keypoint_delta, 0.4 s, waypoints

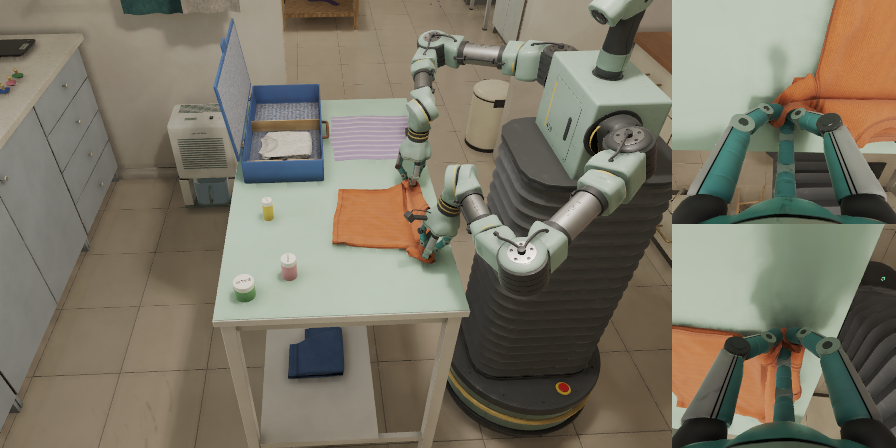R 221 982 1318, -6 100 -1, 92 5 -38, 4, tips 0 -10 148, 10 6 148, -8 5 149. L 234 982 1008, -22 97 3, -59 -16 79, 1, tips 0 9 148, 9 -4 149, -7 0 148. Base. Camera 1855, 0 66 75, 100 1 0

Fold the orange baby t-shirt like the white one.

R501500500443496524553503479t500471499i524514498m474515497 L502500500459489550533511450t500531499i525484497m472479499 B500500500
